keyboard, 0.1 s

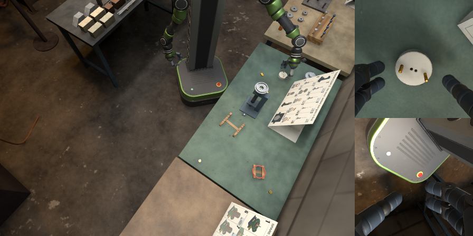R -17 1397 1114, 52 84 14, 42 -40 81, 29, tips 0 -24 145, 12 23 147, -12 23 146. L 737 1250 893, -1 100 0, 6 0 -100, 73, tips 0 46 146, 12 -45 147, -12 -45 147. Base. Camera 2042, -2 92 40, 100 2 0

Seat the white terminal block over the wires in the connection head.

R> x1 L> f7
